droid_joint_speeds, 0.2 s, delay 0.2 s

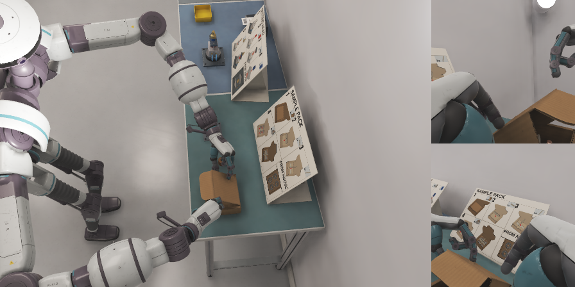R joints 48 77 -33 102 118 -35 -21, 692 -397 172, 14 51 -85, 88 34 35, 23, tips 21 28 153, 22 88 155, 9 54 92. L joints 107 20 -115 84 73 10 47, 759 -224 92, -7 -69 -72, -69 55 -46, 22, tips 22 -31 153, 22 -91 154, 9 -55 84. Torso joints 492. Base. Camera 659 -893 1393, 6 53 -84, 100 -10 0

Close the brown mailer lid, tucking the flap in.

[0.15, -0.08, -0.14, 0.17, -0.39, 0.09, 0.41, 0.80, 0.000, 0.000, 0.000, 0.000, 0.000, 0.000, 0.000, 0.000, 0.000, 0.01, 0.01, 0.00, 0.02, 0.00, 0.00, 0.01, 0.95, 0.005, -0.007, -0.004, 0.003, 0.009, -0.002, 0.000, 0.000, 0.000, 0.000, 0.000, 0.000, 0.00]
